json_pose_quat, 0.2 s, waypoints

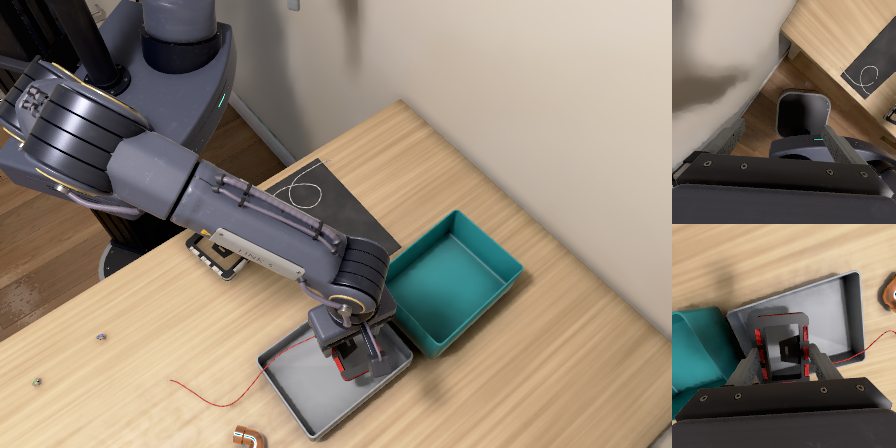R 575 -334 77, 0 0 -100, -72 -70 0, 69. L 318 196 256, 0 0 -100, 0 -100 0, 110. Camera 636 -587 867, -16 47 -87, 95 32 0
{"right": {"position": [0.575, -0.334, 0.077], "rotation": [0.002, 0.921, -0.388, -0.001], "gripper": 0.069}, "left": {"position": [0.318, 0.196, 0.256], "rotation": [0.000, -1.000, 0.000, 0.001], "gripper": 0.110}}

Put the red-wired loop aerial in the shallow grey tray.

{"right": {"position": [0.578, -0.331, 0.071], "rotation": [0.001, 0.922, -0.388, 0.001], "gripper": 0.059}}
